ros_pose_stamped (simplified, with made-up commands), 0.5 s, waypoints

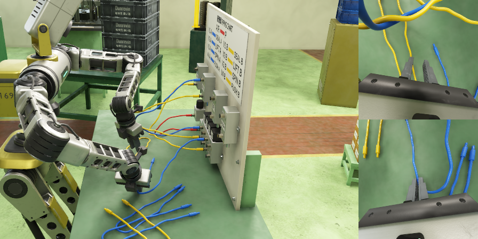R 370 -221 21, 15 56 -82, 96 -26 0, 4. L 358 6 63, 23 20 -95, 65 -76 -1, 26. Base. Camera 383 -1331 758, 10 91 -39, 99 -9 3
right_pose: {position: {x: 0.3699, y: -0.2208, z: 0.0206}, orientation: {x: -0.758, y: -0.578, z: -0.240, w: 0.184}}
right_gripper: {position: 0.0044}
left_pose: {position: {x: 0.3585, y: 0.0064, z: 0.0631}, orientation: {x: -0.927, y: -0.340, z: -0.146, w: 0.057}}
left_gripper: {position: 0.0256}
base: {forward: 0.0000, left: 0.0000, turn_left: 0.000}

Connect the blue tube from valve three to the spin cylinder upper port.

right_pose: {position: {x: 0.3699, y: -0.2209, z: 0.0206}, orientation: {x: -0.758, y: -0.578, z: -0.240, w: 0.184}}
right_gripper: {position: 0.0000}
left_pose: {position: {x: 0.3774, y: -0.0068, z: 0.0552}, orientation: {x: -0.926, y: -0.343, z: -0.146, w: 0.056}}
left_gripper: {position: 0.0326}
base: {forward: 0.0001, left: 0.0000, turn_left: 0.000}
